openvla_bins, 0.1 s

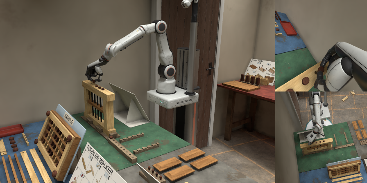R -332 -73 1940, -7 94 32, -89 -21 41, 7, tips 24 45 155, 25 85 157, 9 62 97, -14 58 86, -30 57 78. Base. Camera 1595, 0 -96 -29

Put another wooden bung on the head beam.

128 128 128 128 128 128 6 128 128 128 128 128 128 128 128 128 128 128 128 128 128 128 128 128 128
